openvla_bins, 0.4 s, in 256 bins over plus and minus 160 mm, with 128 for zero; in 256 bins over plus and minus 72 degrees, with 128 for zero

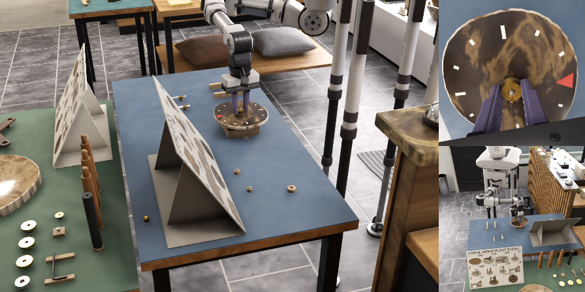R 68 -120 1618, 3 85 53, -94 21 -28, 24. Base. Camera 834, -3 -85 -53

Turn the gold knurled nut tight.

128 129 129 131 204 176 28 128 128 128
